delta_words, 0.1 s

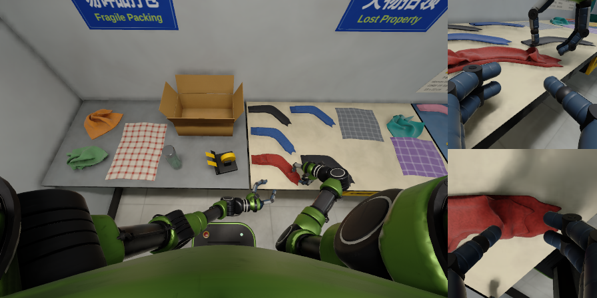R 394 899 318, -12 98 16, 60 20 -78, 45, tips 0 -32 145, 12 31 146, -12 31 147. L 231 901 253, 74 9 67, 67 0 -74, 46, tips 0 32 145, 12 -31 147, -12 -31 146. Base. Head 0 62. Camera 1747, 0 88 47, 100 0 0

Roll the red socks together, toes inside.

R down 6 near 5 tipnear 3 tipright 2 close 4t500503500i500498500m500498500 L right 0 open 1t500500500i500500500m500500500 B500500500 E501500
